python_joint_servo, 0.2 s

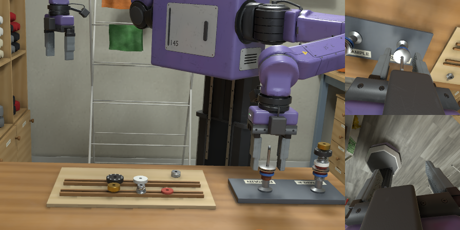R joints 169 -16 -25 131 41 -57 -25, 362 -340 219, 0 0 -100, 0 -100 0, 94. L joints 86 100 81 121 -67 -95 97, 366 443 76, 0 0 -100, 73 -68 0, 48. Torso joints 760. Base. Camera 1221 926 420, -72 -65 -25, -68 73 5
right.servo_j([2.958, -0.287, -0.429, 2.290, 0.719, -0.994, -0.439])
right.gripper.move(0.094)
left.servo_j([1.507, 1.737, 1.415, 2.107, -1.175, -1.652, 1.700])
left.gripper.move(0.048)
torso.move(0.760)
base.move(0.000, 0.000, 0.000)

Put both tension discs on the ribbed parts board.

right.servo_j([2.957, -0.287, -0.428, 2.289, 0.719, -0.994, -0.438])
left.servo_j([1.505, 1.738, 1.410, 2.109, -1.184, -1.643, 1.698])
